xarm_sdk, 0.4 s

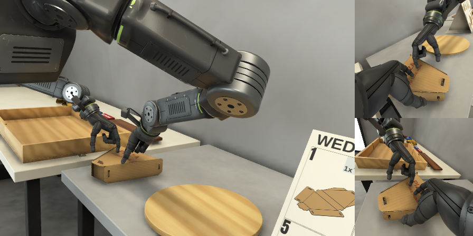R 370 -21 873, -32 33 -89, 75 66 -3, 40, tips 12 4 105, 12 76 106, 6 37 62, -8 34 56, -18 33 49. L 369 65 874, -32 -34 -88, -76 65 2, 40, tips 12 -4 105, 12 -77 106, 5 -36 63, -8 -34 55, -18 -33 50. Base. Camera -243 -665 1190, 78 59 -21, 61 -79 7
right.set_servo_cartesian([370.4, -21.4, 873.4, -178.4, -27.5, 130.9])
right.set_gripper_position(418)
right.move_thumb(12.5, 3.9, 104.7)
right.move_index(12.0, 75.5, 105.6)
right.move_middle(5.5, 36.9, 62.2)
right.move_ring(-8.2, 33.9, 55.5)
right.move_little(-18.3, 33.5, 49.3)
left.set_servo_cartesian([369.0, 65.0, 873.8, 178.5, -27.9, -130.1])
left.set_gripper_position(419)
left.move_thumb(12.2, -4.1, 104.8)
left.move_index(11.8, -76.6, 105.6)
left.move_middle(5.4, -36.4, 62.6)
left.move_ring(-8.0, -34.2, 55.2)
left.move_little(-17.6, -33.2, 49.9)
base.move(0.0, 0.0, 0.0)

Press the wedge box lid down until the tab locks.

right.set_servo_cartesian([377.4, -76.7, 934.6, -187.5, -13.6, 134.6])
right.set_gripper_position(640)
right.move_thumb(12.5, -10.4, 102.6)
right.move_index(12.0, 89.2, 103.4)
right.move_middle(5.5, 36.9, 62.3)
right.move_ring(-8.3, 33.9, 55.1)
right.move_little(-18.2, 33.5, 49.3)
left.set_servo_cartesian([374.7, 120.5, 935.3, 187.6, -13.7, -133.6])
left.set_gripper_position(637)
left.move_thumb(13.2, 10.4, 103.7)
left.move_index(12.7, -89.6, 104.0)
left.move_middle(5.4, -36.4, 62.9)
left.move_little(-17.4, -33.2, 50.1)
base.move(-0.1, 0.0, 0.0)
